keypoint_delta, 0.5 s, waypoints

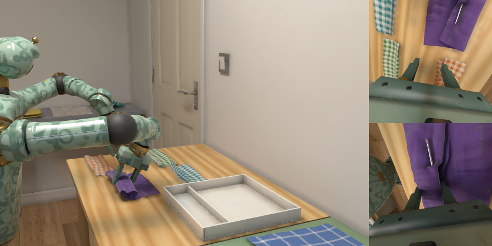R -219 488 1281, -44 90 -7, 83 43 36, 46. L -257 428 1481, 30 95 2, -88 28 -38, 55. Base. Camera 521, 0 21 98, 100 1 0

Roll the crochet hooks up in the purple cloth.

R531506513465456483441478472 L444513465548498522543461519 B500500500
